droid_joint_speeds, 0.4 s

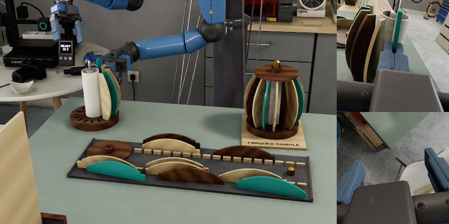R joints -15 23 94 32 -104 -95, 549 23 1071, 3 53 -85, 85 43 31, 94. L joints -29 -9 88 -92 -78 101, 476 247 1006, 66 75 0, 75 -66 0, 5. Torso joints 802. Base. Camera 755 1780 1593, -28 -85 -43, -94 33 -2

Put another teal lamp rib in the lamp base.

[0.00, 0.00, -0.01, 0.00, 0.00, 0.00, 0.00, 0.00, 0.02, -0.10, -0.02, 0.00, 0.07, 1.00, 0.000, 0.000, 0.000, 0.000]
